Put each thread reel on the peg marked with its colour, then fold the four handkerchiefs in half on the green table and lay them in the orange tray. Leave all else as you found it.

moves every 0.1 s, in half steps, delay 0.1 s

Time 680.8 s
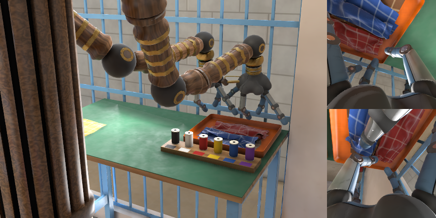C520 R583636602510598517579482558034t500473679i646500657m500526679r354500657e495587524 L542636626513598515421519442033t500526679i646500658m500473679r354500657e457568542

B469539501
B466544500
B463548500
B461550501
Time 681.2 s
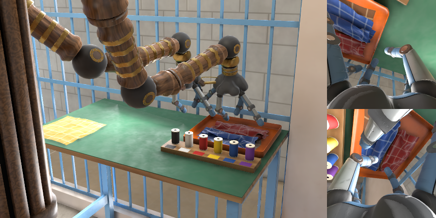C520 R558636599510598517579482559034t500473679i646500657m500526679r354500657e471587522 L518636623513598515421519442033t500526679i646500658m500473679r354500657e432568540

B460552501
B459553500
B459553500
B460552501
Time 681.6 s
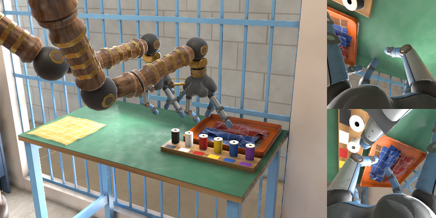C520 R528636596510598517579481559034t500473679i646500657m500526679r354500657e441587518 L487636619513598515421519442033t500526679i646500658m500473679r354500657e403567536

B462549501
B464546500
B467542500
B471537500
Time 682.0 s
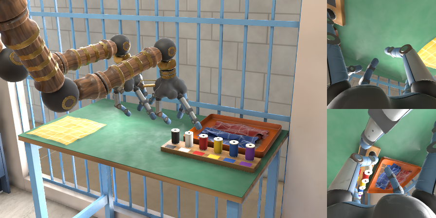C520 R502636593510598517579481559034t500473679i646500657m500526679r354500657e415587515 L461636616513598515421519442033t500526679i646500658m500473679r354500657e376567533

B476531501
B480525501
B485519500
B491512500
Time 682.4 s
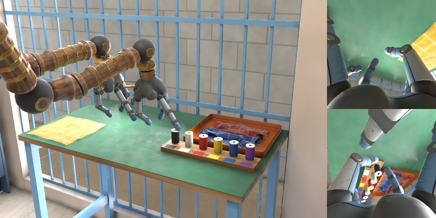C520 R486636591510598517579481559034t500473679i646500657m500526679r354500657e400586513 L445636615513598515421519442033t500526679i646500658m500473679r354500657e361567532

hold
hold
hold
hold
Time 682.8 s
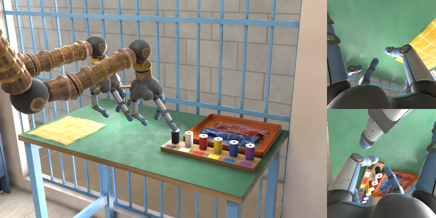C520 R486636591510598517579482559034t500473679i646500657m500526679r354500657e399586513 L445636615513598515421519442033t500526679i646500658m500473679r354500657e360567532

hold
hold
hold
hold
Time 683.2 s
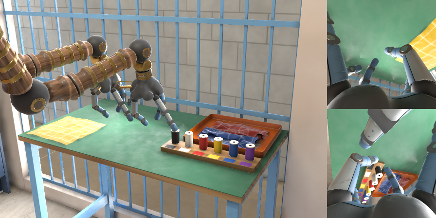C520 R485636591510598517579481559034t500473679i646500657m500526679r354500657e399587513 L444636614513598515421519442033t500526679i646500658m500473679r354500657e360567531

hold
hold
R486498504t500498500m500503500 L486498504t500503500m500498500
R472498512 L472498512
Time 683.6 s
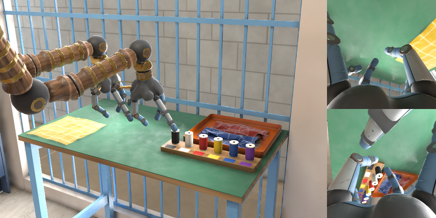C520 R485636591510598517579482559035t500473679i646500657m500527679r354500657e398587513 L444636615513598515421519442034t500527679i646500658m500473679r354500657e360568531

R459498517500502500500t500496500m500504500 L459500517500502500500t500504500m500496500
R449500524498502501500t500498500m500502500 L449502524501502502500t500502500m500498500
R436500532t500496500m500504500 L436502532t500504500m500496500
R425502537498502501500t500498500m500502500 L429502536499502502500t500502500m500498500
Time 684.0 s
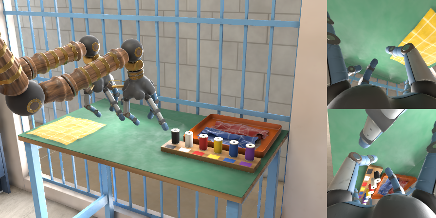C520 R474636597510598517579482558042t500469679i646500657m500531679r354500657e394588513 L433636621512598515420519443042t500531679i646500658m500469679r354500657e355573532

R421502536t500496500m500505500 L423504537t500504500m500495500
R423502536499502502500t500498500m500502500 L423502537499502502500t500502500m500497500e481514513
R423502536499502502500t500495500m500505500 L423502537t500505500m500495500
R423502537499502502500t500498500m500502500 L425502537501502504500t500502500m500498500
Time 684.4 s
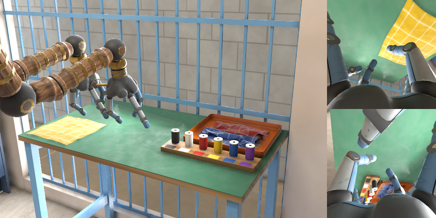C520 R457637605509598515581484557050t500465679i646500657m500534679r354500657e388588513 L416637629511598514419517444050t500535679i646500658m500465679r354500657e349578534

R423502537499502502500t500495500m500505500 L423504537t500505500m500495500
R423500537499502502500t500498500m500502500 L423504537499500502500t500502500m500498500
R425504535499502502500t500496500m500505500e472488520 L427506536499502502500t500504500m500495500
R428508534499502502500t500498500m500502500 L431510535499502504500t500502500m500498500
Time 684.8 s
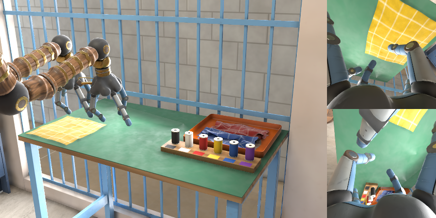C520 R438639615508599513582486555060t500460679i646500657m500539679r354500657e381587515 L398639639509599513418515445060t500540679i646500658m500460679r354500657e342582538

R434514530496502501500t500496500m500505500 L434514532497502505500t500504500m500496500e490502523
R439518527497502503500t500498500m500502500 L438516529497502503500t500502500e492498525
R443520528497502503500t500496500m500504500 L443520526495502504500t500504500m500496500e490498525
R445522527495502504500t500498500 L445524525495502505500t500502500
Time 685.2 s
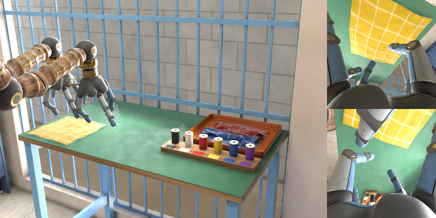C520 R426643621507599510583489554066t500457679i646500657m500542679r354500657e377584519 L386643645507599510416511446066t500543679i646500658m500457679r354500657e339583542

R446526523495502504500t500496500m500504500 L445526525495502505500t500504500m500496500
R446526523495502505500 L447526525495502504500
R452524521495502505500 L454526521495500504500
R461522517497500503500 L463526516497500503500
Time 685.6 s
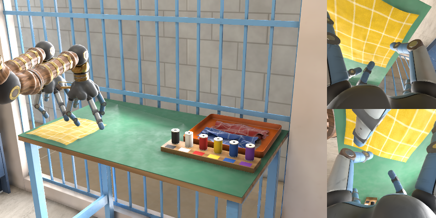C520 R414649626504600505585494553073t500453679i646500657m500546679r354500657e375580524 L374649650504600505415506447073t500547679i646500658m500454679r354500657e336583548

R472522512497500503500 L472522512497500503500
R481524507497500503500 L481522505497502503500
R492522502497500503500 L490520503497500503500
R499520498497500503500 L498520499497500503500
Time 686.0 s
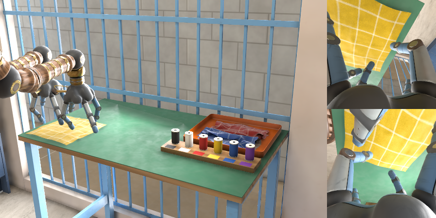C520 R410655628502600502585497553074t500453679i646500657m500546679r354500657e375577528 L370655652502600502415503447074t500547679i646500658m500453679r354500657e335582551

R501518498 L501518498497500503500
R501514498499500502500 L501514498
R499510496 L501508498
R499504498 L499506498500500500500
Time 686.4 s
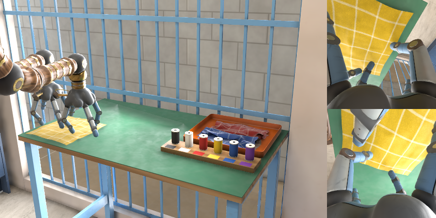C520 R410658628500600500585500553074t500453679i646500657m500546679r354500657e376576529 L370658652500600500415501447074t500547679i646500658m500453679r354500657e335582553

R499502496500500500500
hold
hold
R501498498
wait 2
R501498498 L501498496
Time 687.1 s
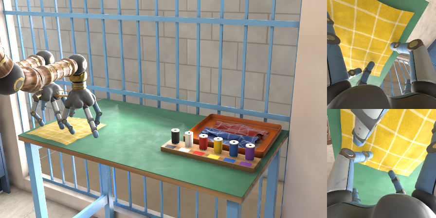C520 R410659628500600500585500553074t500453679i646500657m500546679r354500657e377576529 L370659652500600500415500447074t500547679i646500658m500453679r354500657e335582553

R503498495 L503498495
hold
hold
hold
R499502498 L499502498
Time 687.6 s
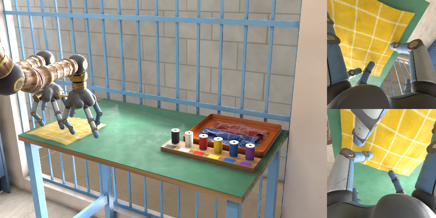C520 R410659628500600500585500553074t500453679i646500657m500546679r354500657e377576529 L370659652500600500415500447074t500547679i646500658m500453679r354500657e335582553

R499504498 L499506498
R499506496 L499508498
R501506496 L499506498
R501504496 L499504498
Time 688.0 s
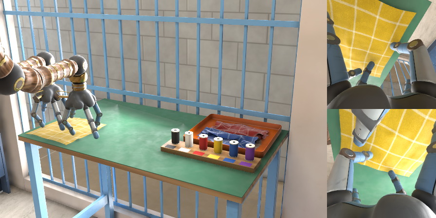C520 R410661628500600500585500553074t500453679i646500657m500546679r354500657e377576529 L370661652500600500415500447074t500547679i646500658m500453679r354500657e335582554

R499502498 L499502498
hold
R499502496 L499502498
hold
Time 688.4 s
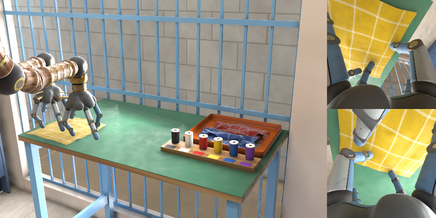C520 R410661628500600500585500553074t500453679i646500657m500546679r354500657e377576529 L370661652500600500415500447074t500547679i646500658m500453679r354500657e335581554

Rm501501499 L499502498500500500500
hold
hold
Rt500502500m500498500 Lt500498500m500502500
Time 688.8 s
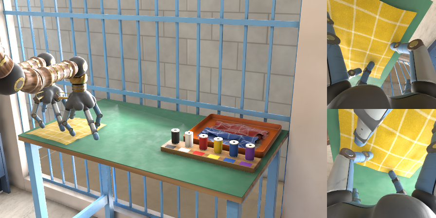C520 R410661628500600500585500553074t500454679i646500657m500547678r354500657e377576529 L370661652500600500415500447074t500547679i646500658m500453679r354500657e335581554

Rt500504499i499500502m500494499r502500501 Lt500494498i499500501m500507498r502500502
Rt500501500i500500501m500499500r501500500 Lt500489496i495500504m500515495r506500505
Rt500503499i499500501m500496499r500500501 Lt500486495i491500507m500519493r508500506
Rt500509498i496500503m500489497r503500503 Lt500504502i502500498m500495502r498500498
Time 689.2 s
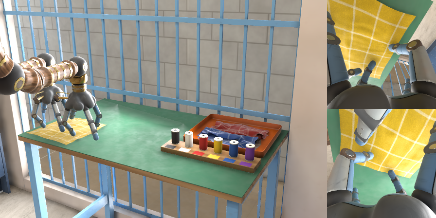C520 R410661628500600500585500553069t500455678i645500658m500544678r355500658e377576529 L370662652500600500415500447050t500536675i640500662m500467674r359500661e335581554

R501500498t500513496i492500506m500483494r506500505 Lr495500496
Ri492500506m500487496r508500506 Lr495500496
Rt500492503i505500496m500510504r496500497 Lt500506502
Rr494500495 Lt500505502m500497501
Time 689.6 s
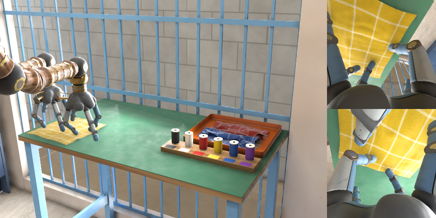C520 R410662628500600500585500553048t500465676i640500663m500532675r360500662e377576529 L370661652500600500415500447066t500542678i646500658m500457678r355500658e335581554

Ri506500495r494500495 Lt500505502
Rt500495501m500507501 L499498498
Rt500496501m499505501r499500499 Lt500505501
Rt500496501m499504501
